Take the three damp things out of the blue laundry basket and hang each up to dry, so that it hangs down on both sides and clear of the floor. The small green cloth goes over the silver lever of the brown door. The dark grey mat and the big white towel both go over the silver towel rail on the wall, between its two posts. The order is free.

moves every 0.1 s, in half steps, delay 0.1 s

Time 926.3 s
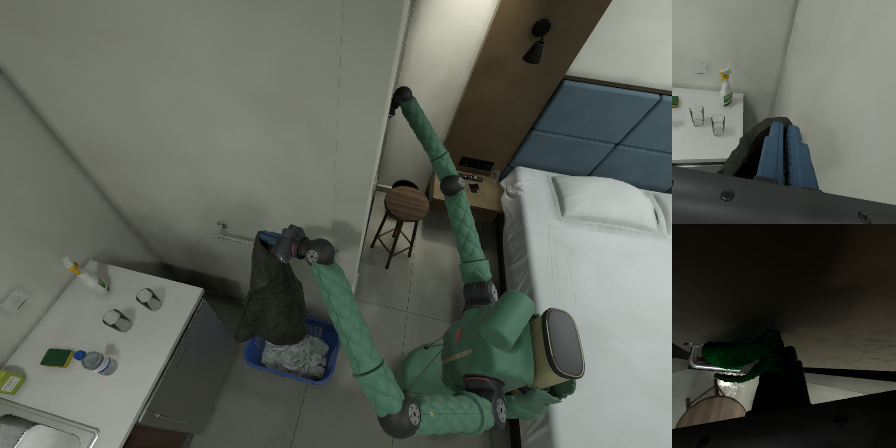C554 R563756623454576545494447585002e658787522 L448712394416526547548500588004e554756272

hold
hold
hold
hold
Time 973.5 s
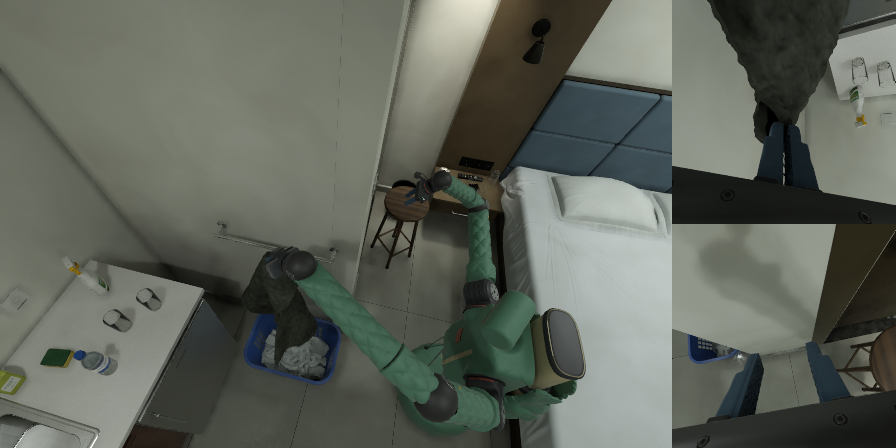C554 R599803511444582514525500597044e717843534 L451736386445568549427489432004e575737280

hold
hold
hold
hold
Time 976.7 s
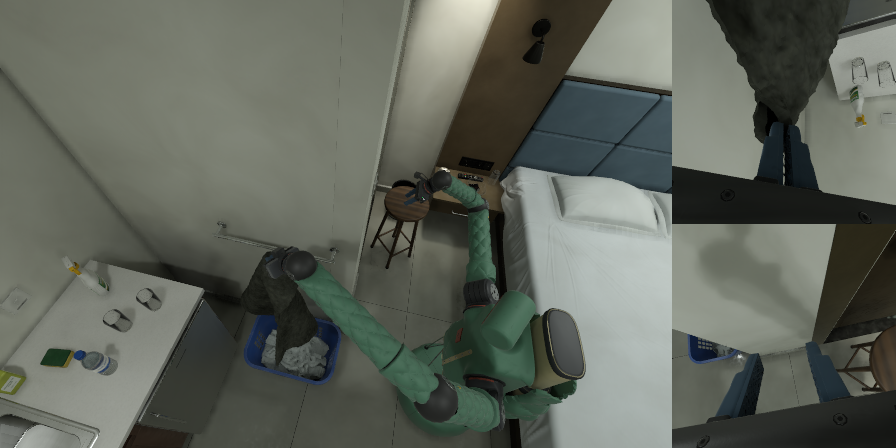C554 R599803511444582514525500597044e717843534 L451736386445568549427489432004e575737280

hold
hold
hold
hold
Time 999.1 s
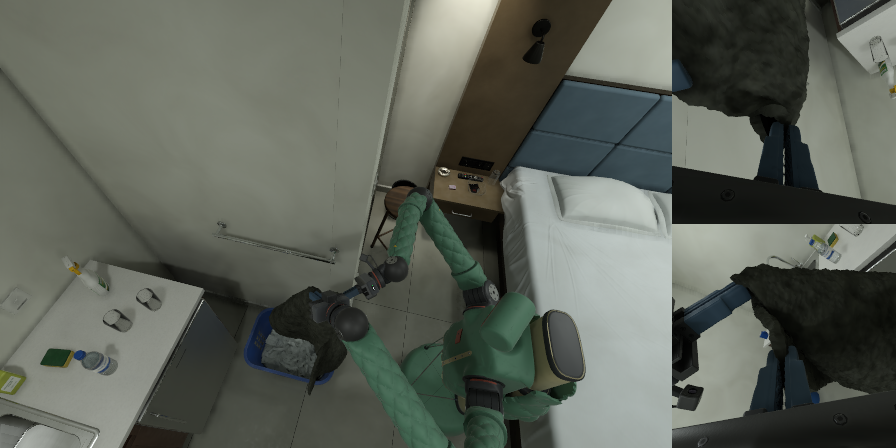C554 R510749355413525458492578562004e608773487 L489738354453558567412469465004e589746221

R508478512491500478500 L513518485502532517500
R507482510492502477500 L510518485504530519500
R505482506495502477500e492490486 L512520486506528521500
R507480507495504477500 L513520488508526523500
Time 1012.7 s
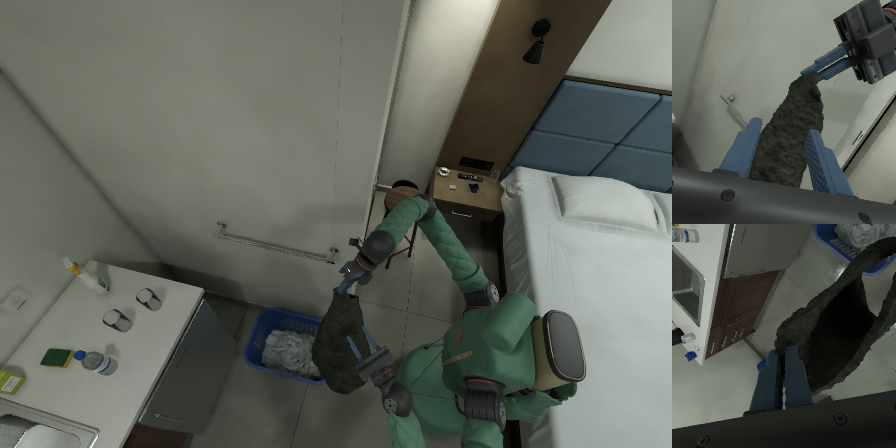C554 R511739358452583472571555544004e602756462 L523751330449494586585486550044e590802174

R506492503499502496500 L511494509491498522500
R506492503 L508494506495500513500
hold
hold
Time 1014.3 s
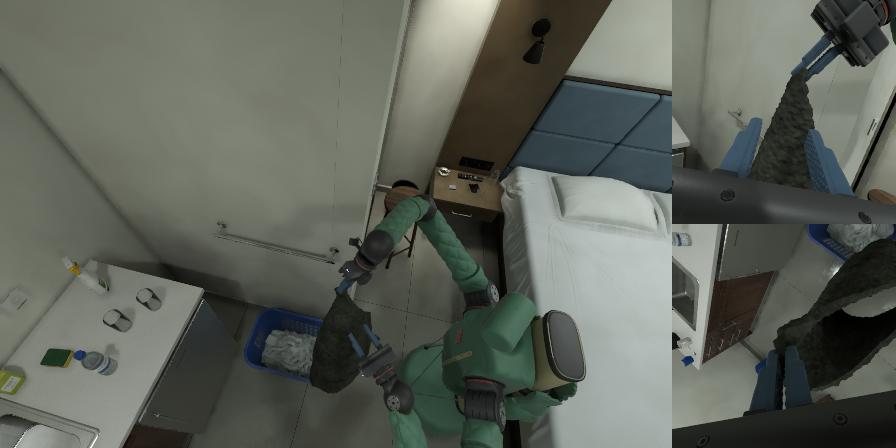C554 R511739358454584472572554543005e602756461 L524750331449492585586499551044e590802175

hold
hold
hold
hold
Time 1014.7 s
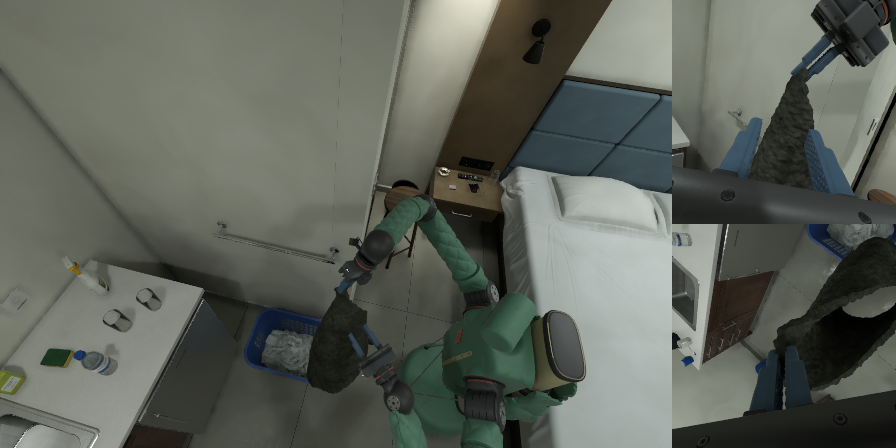C554 R511739358454584472572554543004e602756461 L524750331449492585586499551044e590802175

hold
hold
hold
hold
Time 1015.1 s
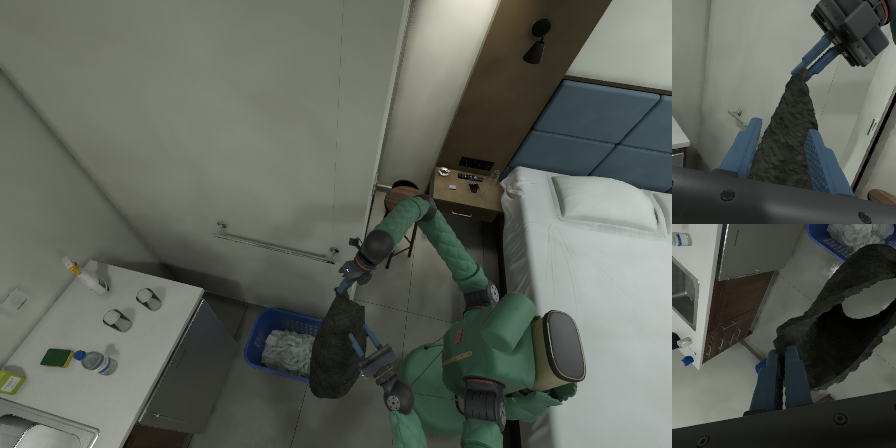C554 R511739358454584472572554543004e602756461 L524750331449492585586499551044e590802175

hold
hold
hold
hold
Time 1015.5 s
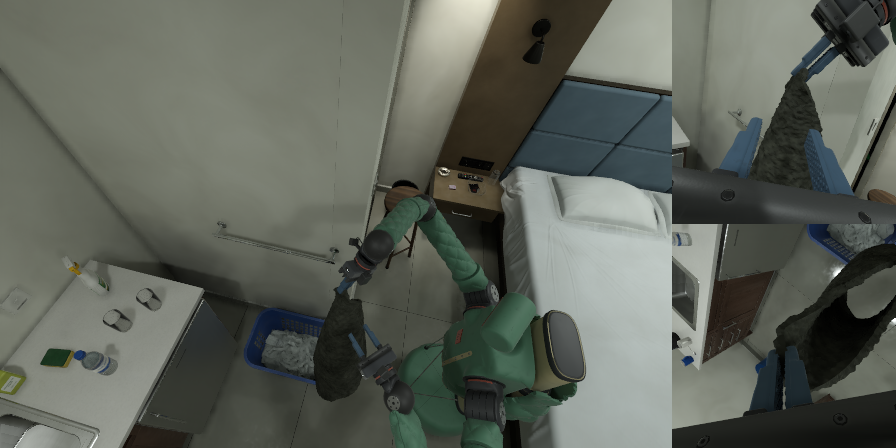C554 R511739358454584472572554543004e602756461 L524750331449492585586499551044e590802175

hold
hold
hold
hold
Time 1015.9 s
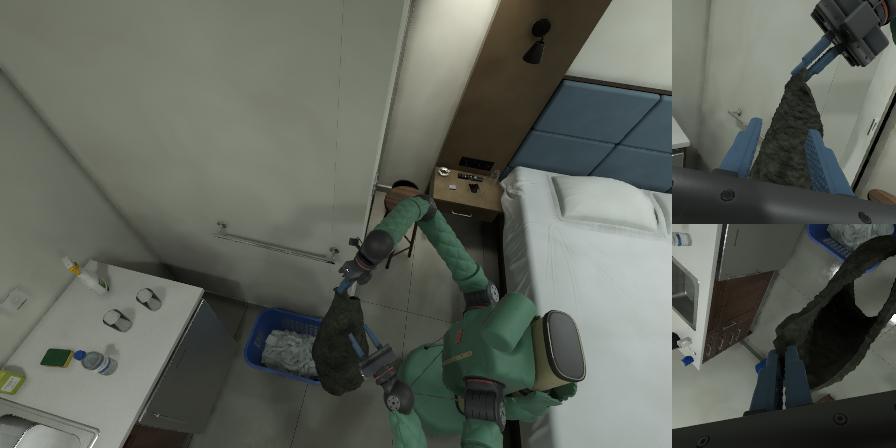C554 R511739358454584472572554543004e602756461 L524750331449492585586499551044e590802175

hold
hold
hold
hold
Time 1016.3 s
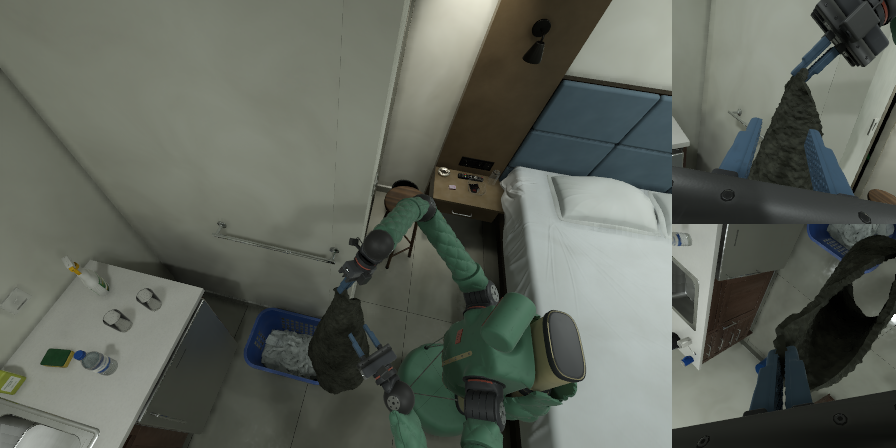C554 R511739358454584472572554543004e602756461 L524750331449492585586499551044e590802175

hold
hold
hold
hold
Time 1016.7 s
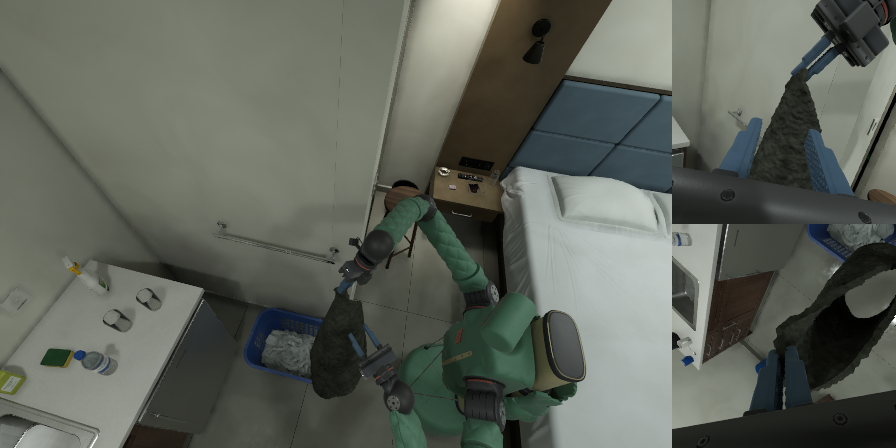C554 R511739358454584472572554543004e602756461 L524750331449492585586499551044e590802175

hold
hold
hold
hold
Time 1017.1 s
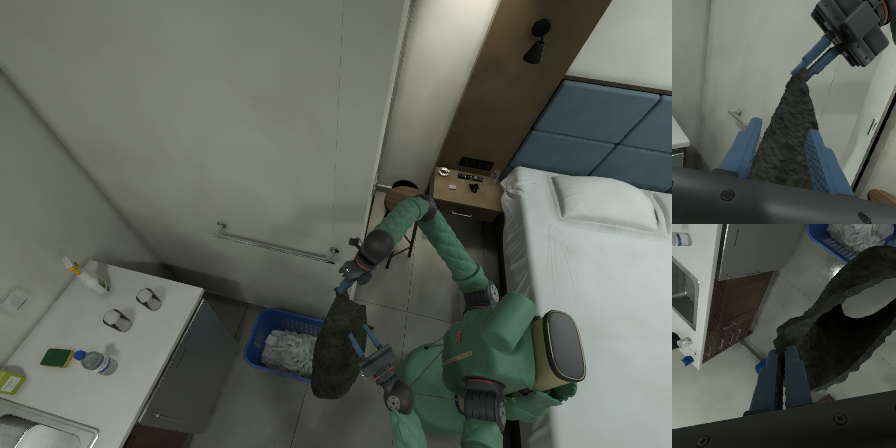C554 R511739358454584472572554543004e602756461 L524750331449492585586499551044e590802175

hold
hold
hold
hold
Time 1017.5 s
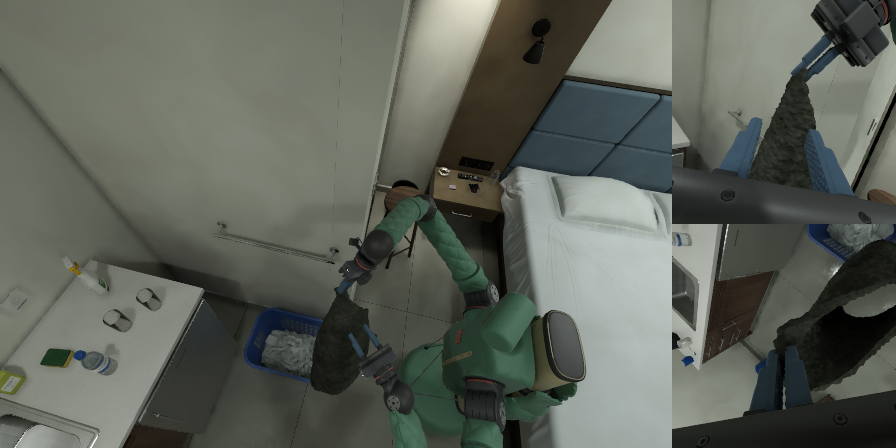C554 R511739358454584472572554543005e602756461 L524750331449492585586499551044e590802175

hold
hold
hold
hold
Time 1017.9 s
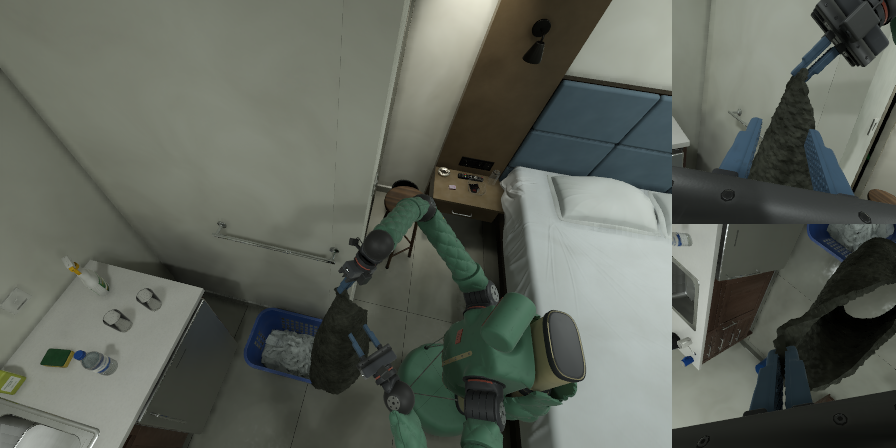C554 R511739358454584472572554543004e602756461 L524750331449492585586499551044e590802175

hold
hold
hold
hold
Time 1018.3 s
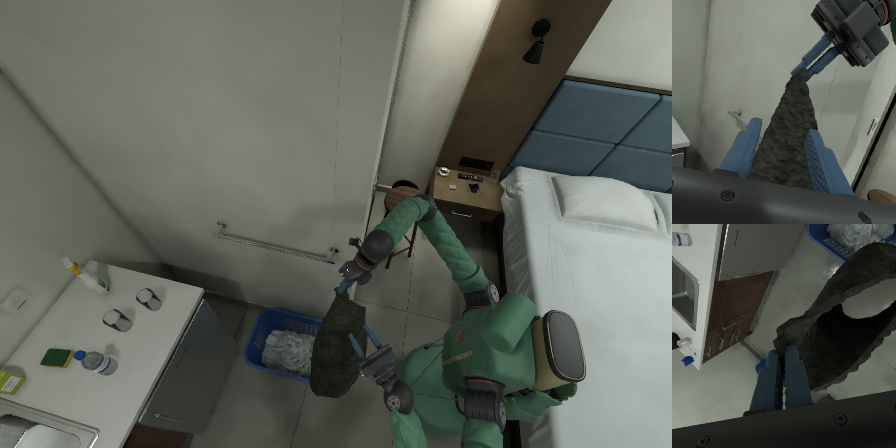C554 R511739358454584472572554543004e602756461 L524750331449492585586499551044e590802175

hold
hold
hold
hold
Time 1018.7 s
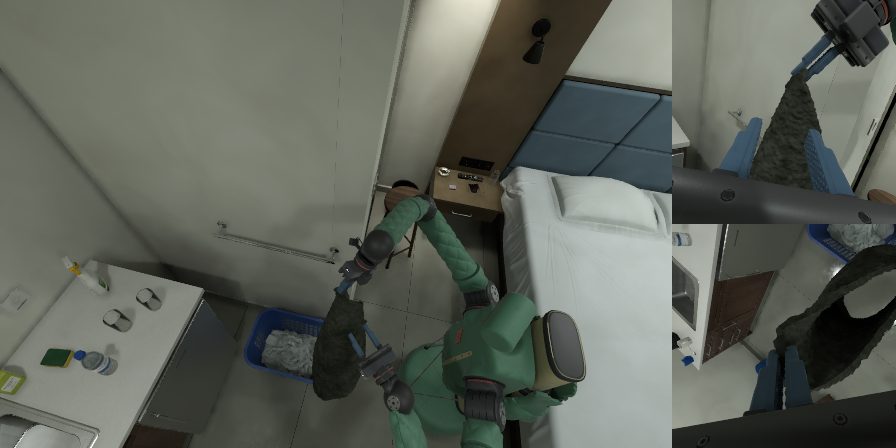C554 R511739358454584472572554543004e602756461 L524750331449492585586499551044e590802175

hold
hold
hold
hold
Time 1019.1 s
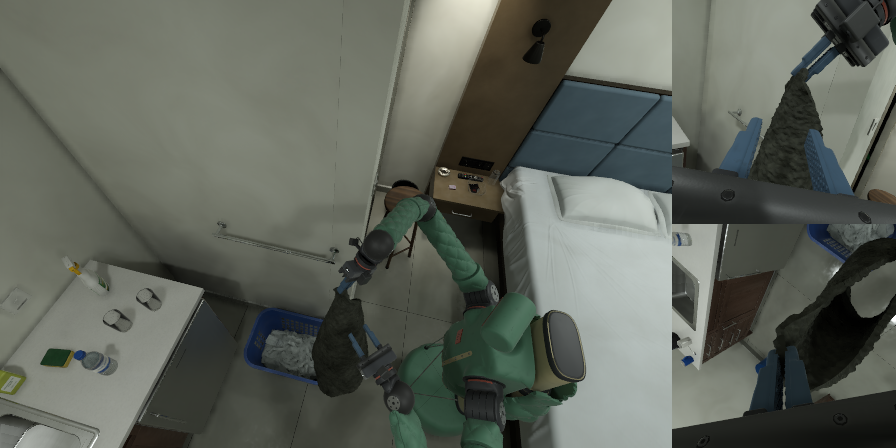C554 R511739358454584472572554543004e602756461 L524750331449492585586499551044e590802175

hold
hold
hold
hold
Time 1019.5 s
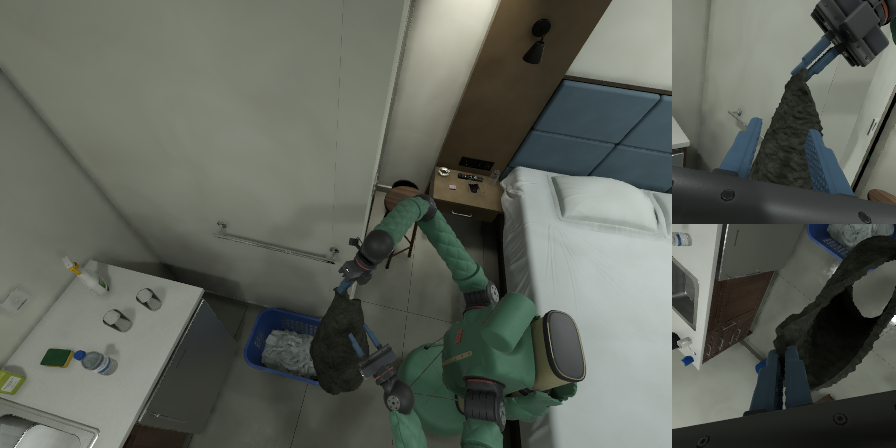C554 R511739358454584472572554543004e602756461 L524750331449492585586499551044e590802175

hold
hold
hold
hold
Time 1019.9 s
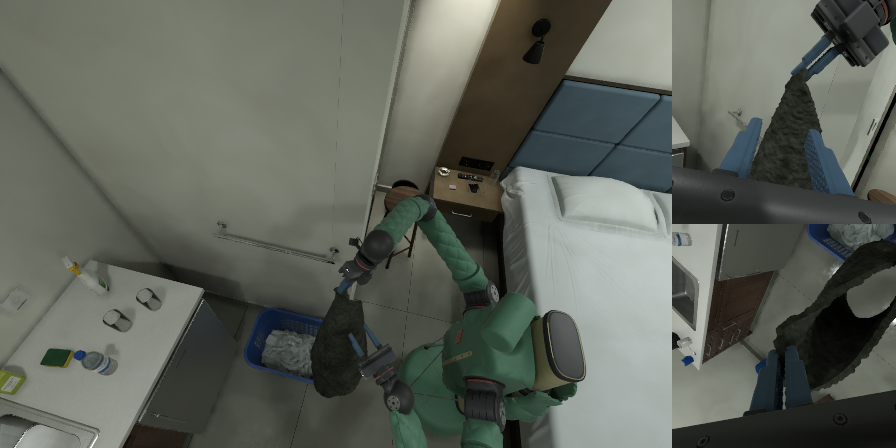C554 R511739358454584472572554543004e602756461 L524750331449492585586499551044e590802175

hold
hold
hold
hold
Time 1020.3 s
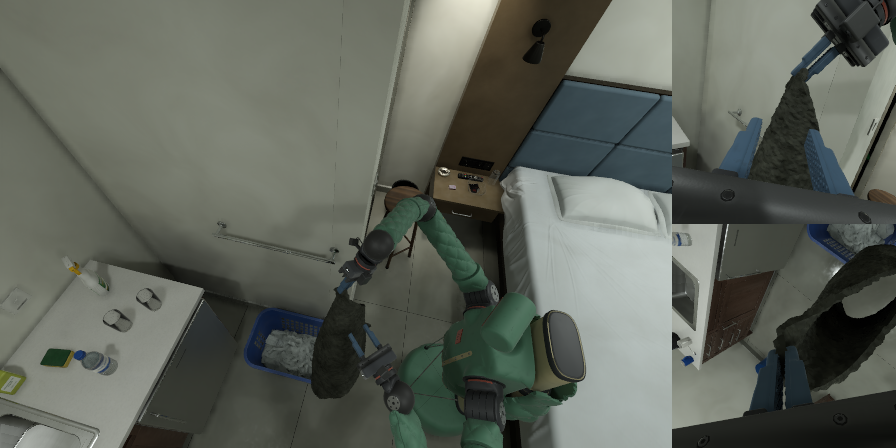C554 R511739358454584472572554543004e602756461 L524750331449492585586499551044e590802175

hold
hold
hold
hold
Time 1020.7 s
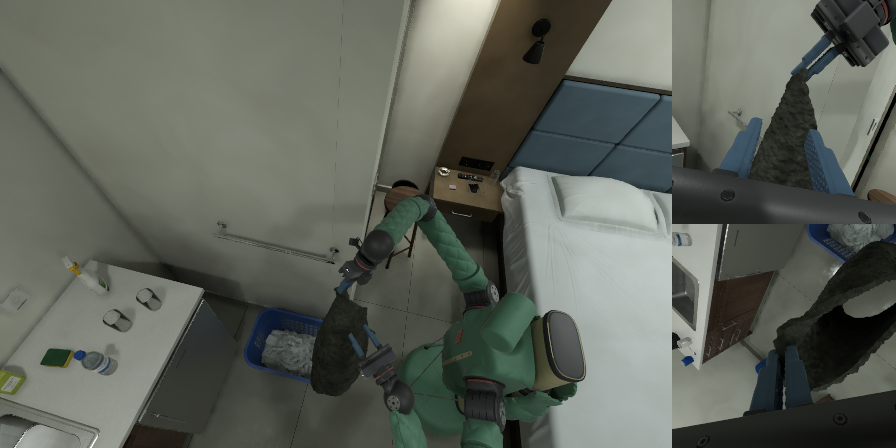C554 R511739358454584472572554543004e602756461 L524750331449492585586499551044e590802175

hold
hold
hold
hold
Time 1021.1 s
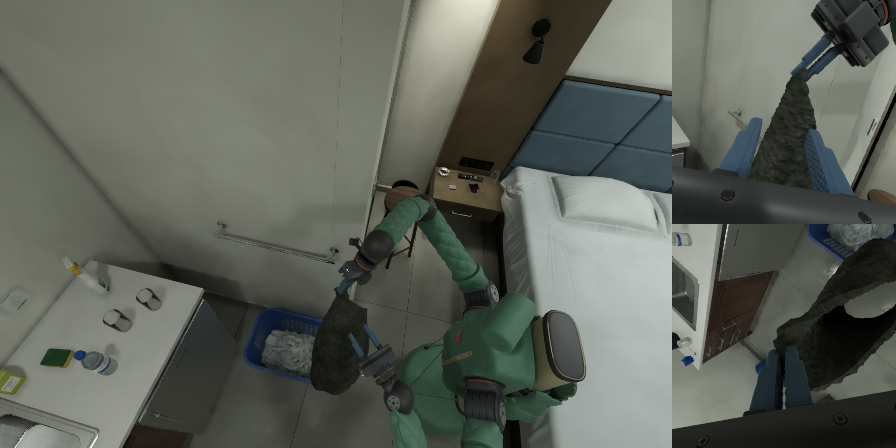C554 R511739358454584472572554543004e602756461 L524750331449492585586499551044e590802175

hold
hold
hold
hold
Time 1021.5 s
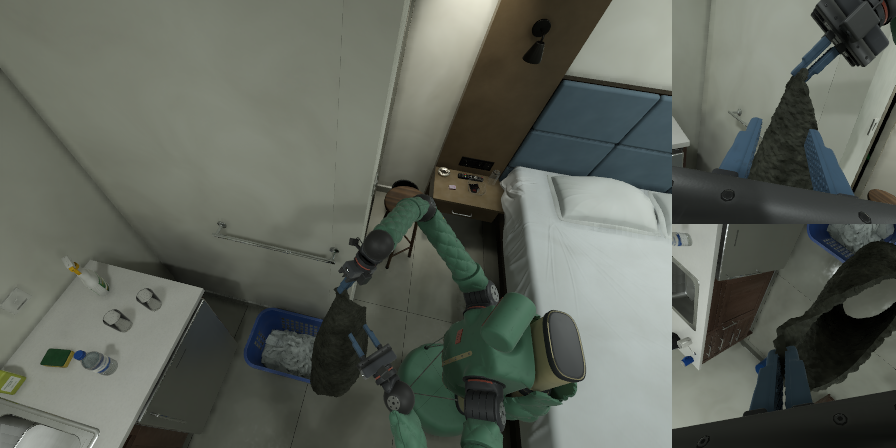C554 R511739358454584472572554543004e602756461 L524750331449492585586499551044e590802175

hold
hold
hold
hold
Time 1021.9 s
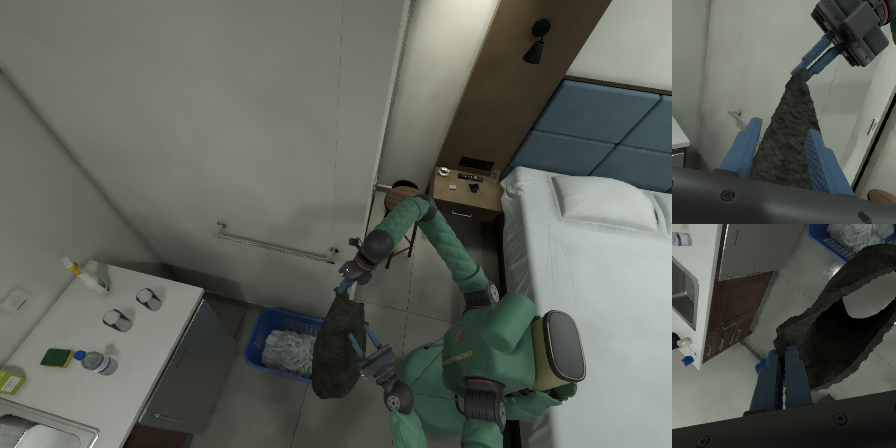C554 R511739358454584472572554543004e602756461 L524750331449492585586499551044e590802175

hold
hold
hold
hold
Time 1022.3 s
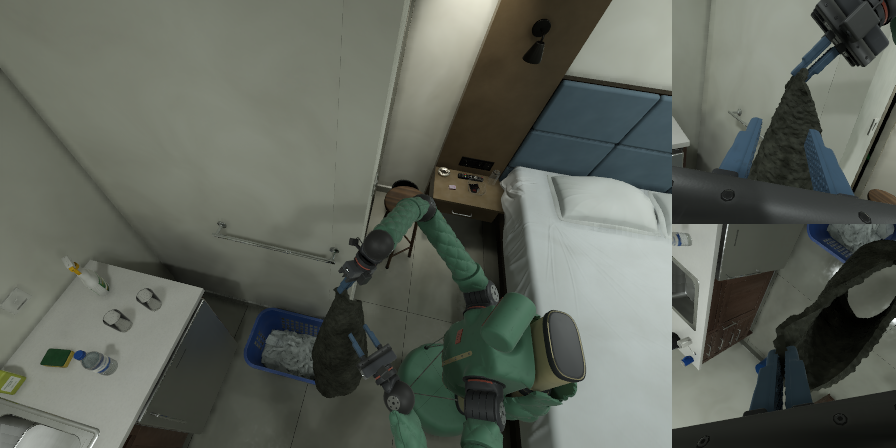C554 R511739358454584472572554543004e602756461 L524750331449492585586499551044e590802175

hold
hold
hold
hold
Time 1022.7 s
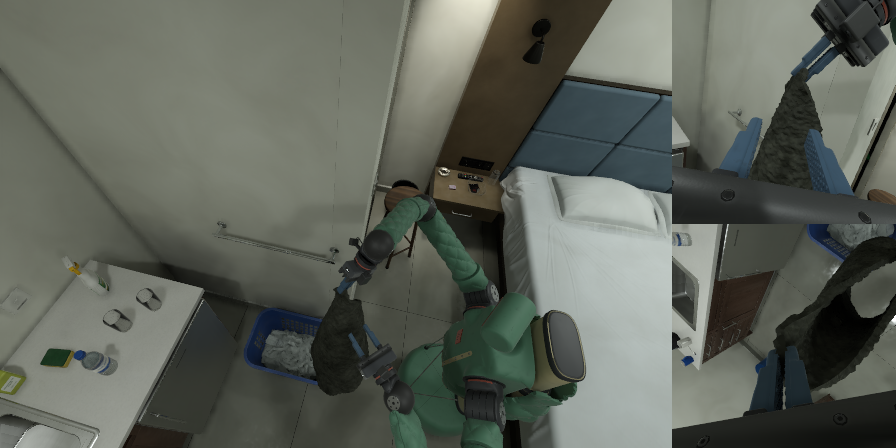C554 R511739358454584472572554543004e602756461 L524750331449492585586499551044e590802175

hold
hold
hold
hold
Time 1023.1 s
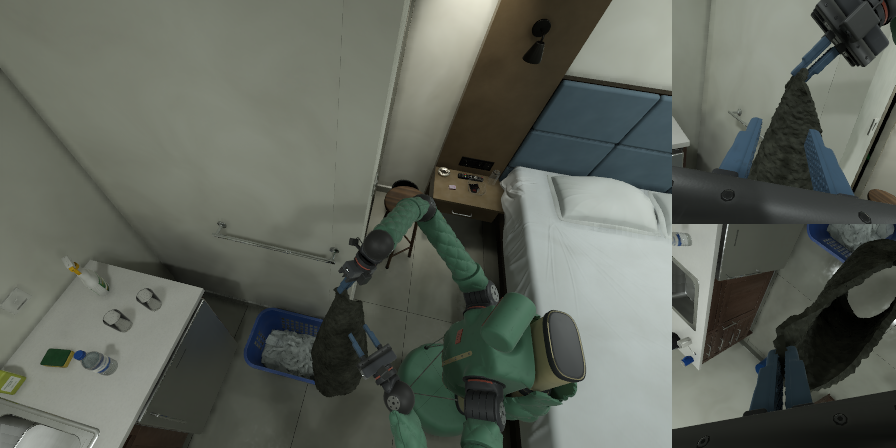C554 R511739358454584472572554543004e602756461 L524750331449492585586499551044e590802175

hold
hold
hold
hold
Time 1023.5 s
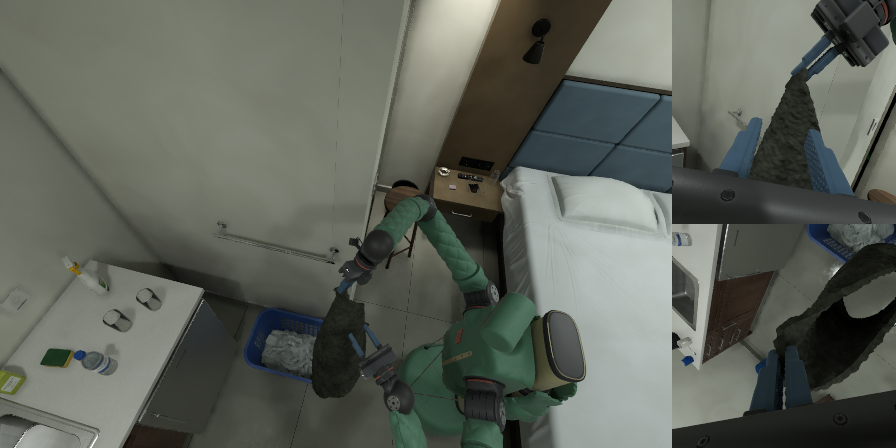C554 R511739358454584472572554543004e602756461 L524750331449492585586499551044e590802175

hold
hold
hold
hold
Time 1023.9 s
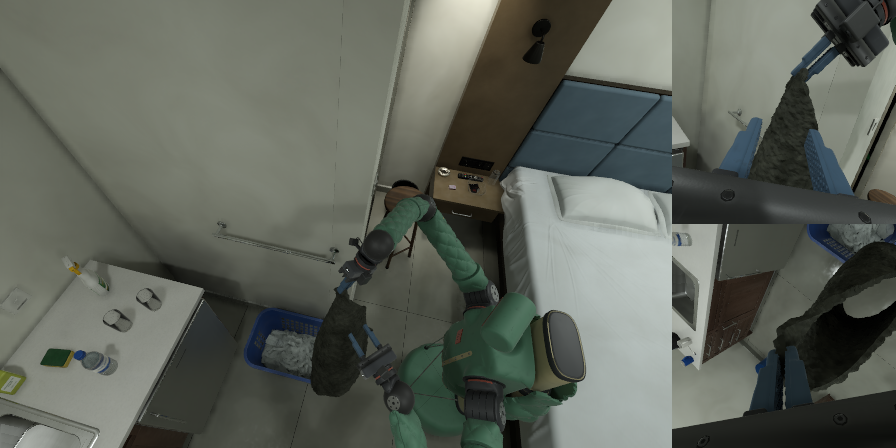C554 R511739358454584472572554543004e602756461 L524750331449492585586499551044e590802175

hold
hold
hold
hold
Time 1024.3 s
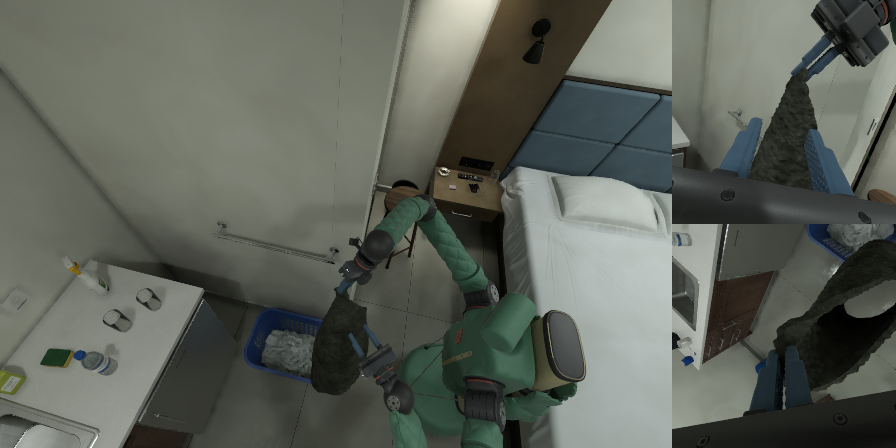C554 R511739358454584472572554543004e602756461 L524750331449492585586499551044e590802175

hold
hold
hold
hold
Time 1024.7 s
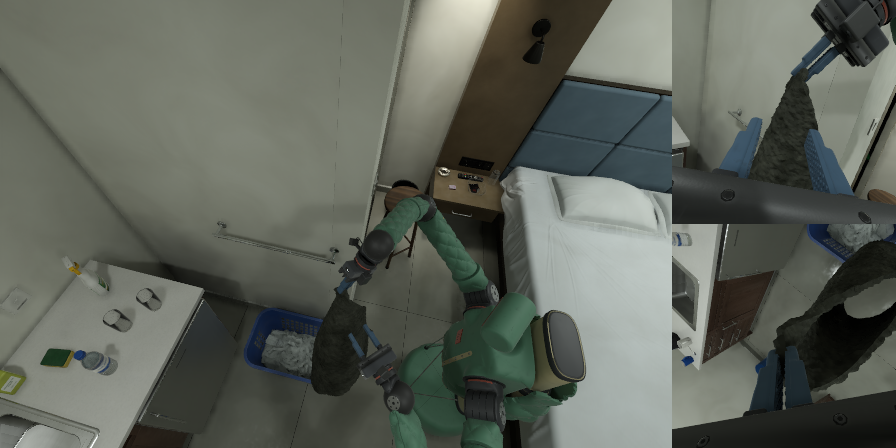C554 R511739358454584472572554543004e602756461 L524750331449492585586499551044e590802175

hold
hold
hold
hold
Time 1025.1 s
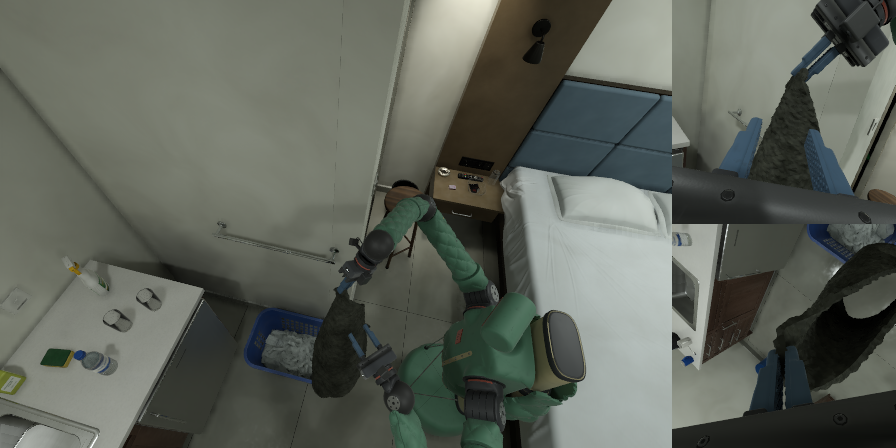C554 R511739358454584472572554543004e602756461 L524750331449492585586499551044e590802175

hold
hold
hold
hold
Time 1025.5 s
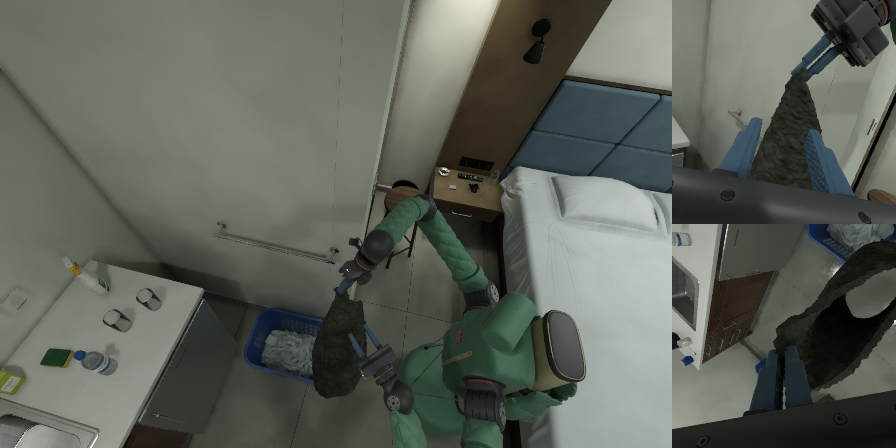C554 R511739358454584472572554543004e602756461 L524750331449492585586499551044e590802175

hold
hold
hold
hold
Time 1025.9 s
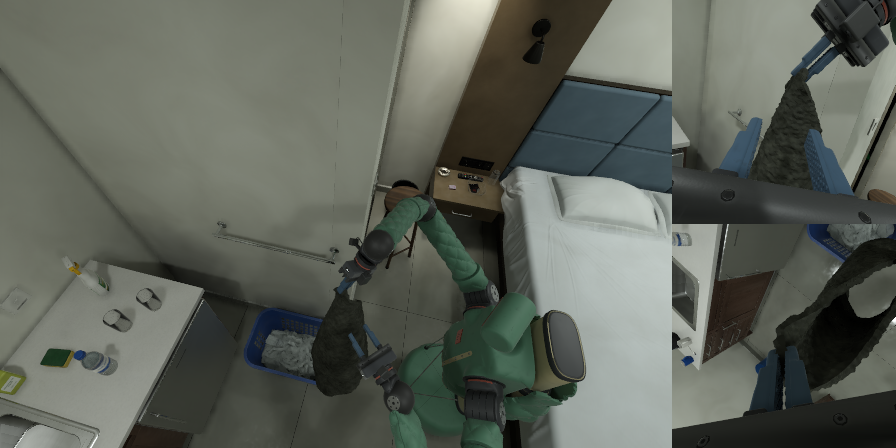C554 R511739358454584472572554543004e602756461 L524750331449492585586499551044e590802175

hold
hold
hold
hold
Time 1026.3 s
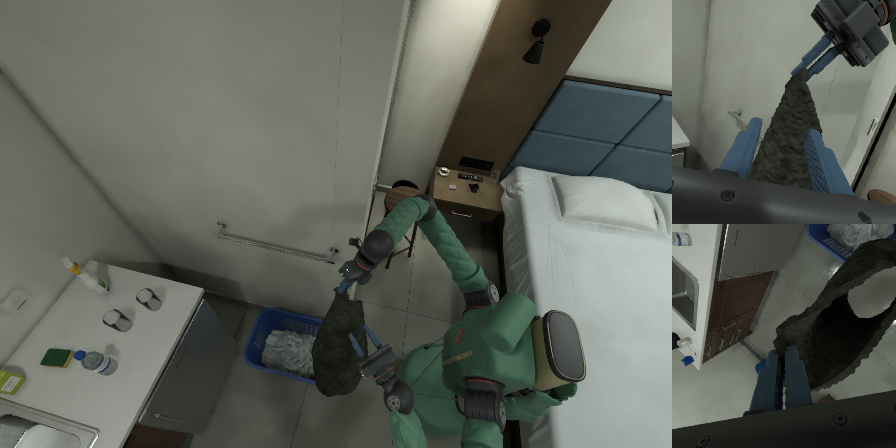C554 R511739358454584472572554543004e602756461 L524750331449492585586499551044e590802175

hold
hold
hold
hold
